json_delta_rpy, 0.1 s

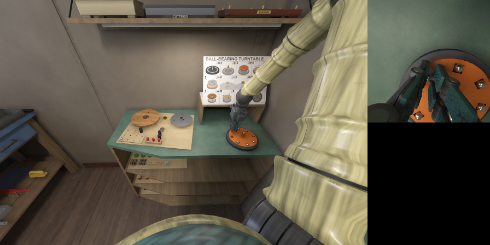R 532 -621 61, 0 1 -100, -49 -87 -1, 11. Camera 127 -40 614, 69 -36 -63, -46 -89 0

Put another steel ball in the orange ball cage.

{"arm": {"position": {"x": -0.4, "y": 0.0, "z": -3.8}, "grip": 0.00}}
